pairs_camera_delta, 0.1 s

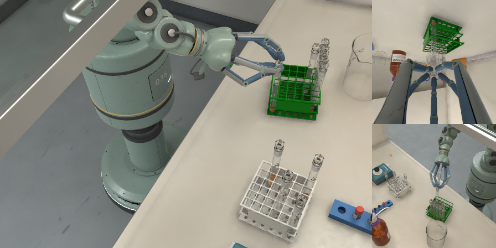R 211 -141 1007, 90 16 41, 25 -95 -17, 21, tips 0 -15 190, 15 -5 191, 10 14 192, -10 14 191, -18 -6 191. Camera 894, -7 -62 -78

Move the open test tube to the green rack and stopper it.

position x=+0 y=+0 z=+0 rotation rx=+0.0 ry=+0.0 rz=+0.0 grip=+12 thumb thumb_x=+0 thumb_y=-11 thumb_z=+2 index index_x=+5 index_y=-2 index_z=+1 middle middle_x=+2 middle_y=+3 middle_z=+0 ring ring_x=-3 ring_y=+3 ring_z=+0 little little_x=-2 little_y=+0 little_z=+0
